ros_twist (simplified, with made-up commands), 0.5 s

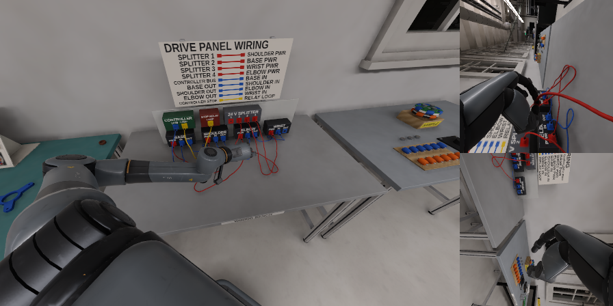R 523 -392 283, 66 -41 -63, 64 75 19, 17, tips 16 23 123, 26 69 125, 6 44 75, -13 40 67. L 580 234 122, 75 24 -62, -50 82 -29, 0, tips 16 -35 107, 25 -59 109, 6 -45 63, -14 -43 56. Base. Head 30 44. Camera 121 41 597, 62 36 -69, 50 -86 0

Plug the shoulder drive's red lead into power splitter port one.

right_twist: {linear: {x: 0.000, y: 0.000, z: 0.000}, angular: {x: 0.00, y: 0.00, z: 0.00}}
right_gripper: {position: 0.017}
right_thumb: {thumb_x: 0.000, thumb_y: 0.000, thumb_z: 0.000}
right_index: {index_x: 0.000, index_y: 0.000, index_z: 0.000}
right_middle: {middle_x: 0.000, middle_y: 0.000, middle_z: 0.000}
right_ring: {ring_x: 0.000, ring_y: 0.000, ring_z: 0.000}
left_twist: {linear: {x: 0.143, y: 0.166, z: 0.059}, angular: {x: -0.23, y: -0.11, z: 0.46}}
left_gripper: {position: 0.000}
left_thumb: {thumb_x: 0.000, thumb_y: -0.004, thumb_z: -0.002}
left_index: {index_x: -0.002, index_y: 0.005, index_z: -0.003}
left_middle: {middle_x: 0.000, middle_y: 0.000, middle_z: 0.000}
left_ring: {ring_x: 0.000, ring_y: 0.000, ring_z: 0.000}
cmd_vel: {linear: {x: 0.000, y: 0.000}, angular: {z: 0.000}}
head: {pan: 0.00, tilt: 0.00}
